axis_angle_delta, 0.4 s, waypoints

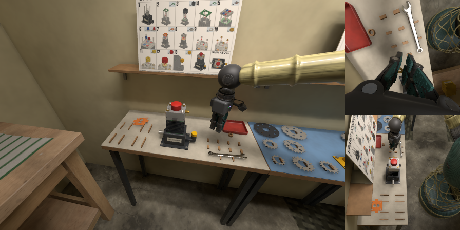R 606 -193 124, 1 1 -100, -72 69 0, 12. Camera 138 2 509, 82 2 -57, 2 -100 0

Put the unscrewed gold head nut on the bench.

position: 1.0 -5.1 -6.5; rotation: -0.05 -0.10 0.99 3.7; gripper: 0.0
